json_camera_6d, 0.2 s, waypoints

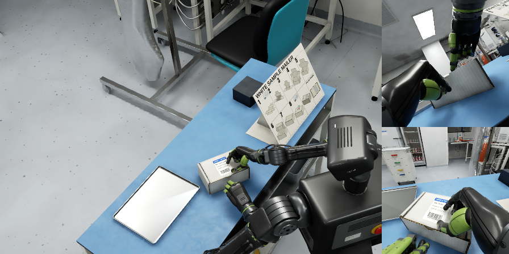R 169 162 1876, -57 66 48, -42 -74 52, 15, tips 16 26 124, 15 69 125, 7 43 75, -10 41 66, -21 39 59. L 172 242 1861, -30 -17 94, 42 86 29, 0, tips 7 -48 122, 18 -43 123, 7 -44 74, -10 -40 66, -21 -39 59. Base. Camera 1593, -11 -67 -73
{"right": {"position": [0.169, 0.162, 1.876], "rotation": [-0.703, -0.091, -0.705, -0.422, -0.744, 0.518], "gripper": 0.015, "thumb": [0.016, 0.026, 0.124], "index": [0.015, 0.069, 0.125], "middle": [0.007, 0.043, 0.075], "ring": [-0.010, 0.041, 0.066], "little": [-0.021, 0.039, 0.059]}, "left": {"position": [0.172, 0.242, 1.861], "rotation": [0.859, -0.477, 0.186, 0.415, 0.861, 0.293], "gripper": 0.000, "thumb": [0.007, -0.048, 0.122], "index": [0.018, -0.043, 0.123], "middle": [0.007, -0.044, 0.074], "ring": [-0.010, -0.040, 0.066], "little": [-0.021, -0.039, 0.059]}, "base": [0.000, 0.000, 0.000]}

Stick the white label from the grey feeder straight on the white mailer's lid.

{"right": {"position": [0.173, 0.169, 1.886], "rotation": [-0.715, -0.076, -0.695, -0.423, -0.744, 0.517], "gripper": 0.033, "thumb": [-0.002, 0.008, 0.122], "index": [0.015, 0.069, 0.125], "middle": [0.007, 0.043, 0.075], "ring": [-0.010, 0.041, 0.066], "little": [-0.021, 0.039, 0.059]}, "left": {"position": [0.171, 0.242, 1.862], "rotation": [0.859, -0.478, 0.186, 0.415, 0.861, 0.293], "gripper": 0.000, "thumb": [0.015, -0.043, 0.125], "index": [0.017, -0.050, 0.126], "middle": [0.007, -0.044, 0.074], "ring": [-0.010, -0.040, 0.066], "little": [-0.021, -0.039, 0.059]}, "base": [0.000, 0.000, 0.000]}
